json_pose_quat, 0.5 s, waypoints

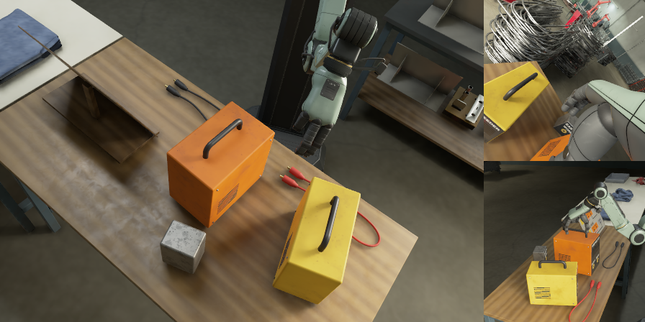R 698 27 377, 0 -17 -98, 100 -6 1, 94, tips 20 -1 149, 30 110 150, 8 114 150, -14 48 80. Base. Camera 1332 -81 1118, -56 -3 -83, -23 97 12
{"arm": {"position": [0.698, 0.027, 0.377], "rotation": [0.062, 0.725, 0.683, -0.061], "gripper": 0.094, "thumb": [0.020, -0.001, 0.149], "index": [0.030, 0.110, 0.150], "middle": [0.008, 0.114, 0.150], "ring": [-0.014, 0.048, 0.080]}, "base": [0.000, 0.000, 0.000]}

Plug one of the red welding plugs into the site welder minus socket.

{"arm": {"position": [0.648, 0.033, 0.273], "rotation": [0.123, 0.769, 0.615, -0.127], "gripper": 0.056, "thumb": [0.020, 0.019, 0.149], "index": [0.030, 0.090, 0.150], "middle": [0.008, 0.093, 0.150]}}
